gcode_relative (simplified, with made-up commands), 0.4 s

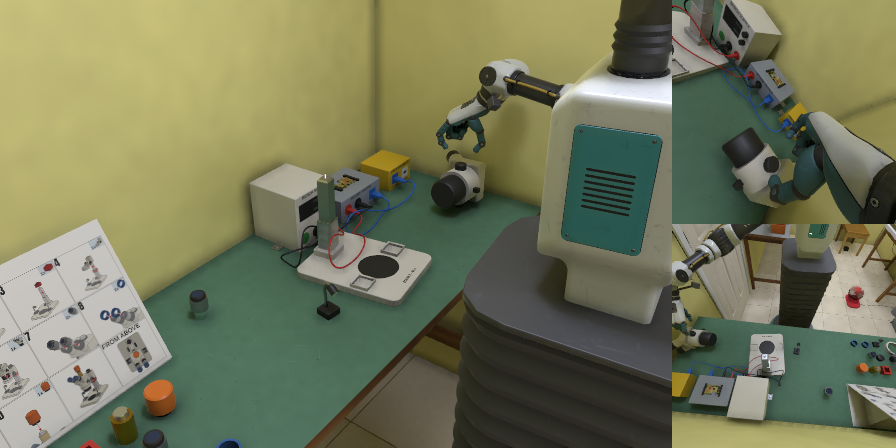R 459 -607 892, 1 -8 -100, 98 22 -1, 41, tips 15 8 117, 15 85 117, 7 43 74, -10 40 66, -22 39 60. Base. Camera -112 812 1570, 48 -71 -51, -84 -54 -4

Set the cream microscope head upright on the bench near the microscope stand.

G91 G1 X1.7 Y-4.0 Z-9.1 A0.4 B-0.3 C0.1 S41.4
